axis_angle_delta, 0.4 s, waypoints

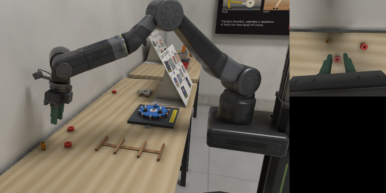R 708 348 115, 22 2 -97, 11 -99 1, 30. Base. Camera 184 1013 494, 26 -90 -35, -96 -27 0

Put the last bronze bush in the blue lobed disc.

position: 4.0 4.0 -4.8; rotation: 0.31 -0.82 -0.48 2.4; gripper: 3.3
base: 0.0 0.0 0.0
